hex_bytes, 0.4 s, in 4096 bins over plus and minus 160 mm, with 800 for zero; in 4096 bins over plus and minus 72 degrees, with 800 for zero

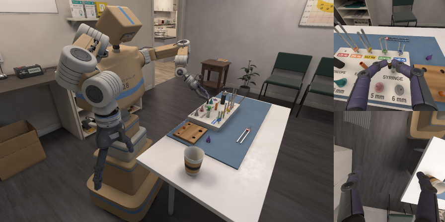R -139 383 362, 0 100 0, 41 0 91, 126, tips 0 -74 146, 0 74 147. L 265 463 1004, 71 57 -41, -50 0 -87, 5, tips 0 11 146, 0 -10 146. Base. Camera 634, 1 49 87, 100 -2 0

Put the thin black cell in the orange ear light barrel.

7FF8067FD8008008000008008008008008008007F33D79BF88E80E7A1FFF8007E57F58008197F4800800800
